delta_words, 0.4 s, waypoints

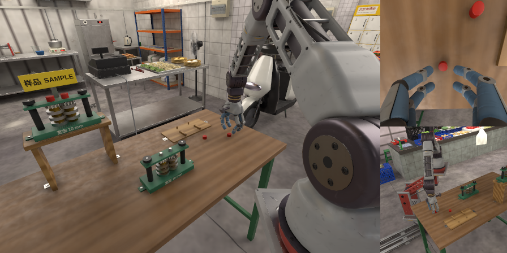R 203 473 827, 1 100 0, -63 0 77, 39, tips 19 -27 147, 18 27 146, -18 26 146, -18 -27 147. Base. Camera 516, -1 49 87, 100 2 0

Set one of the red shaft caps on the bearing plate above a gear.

R down 9 away 1 close 5t500504499i500497500m500498500r500503500 B500500500
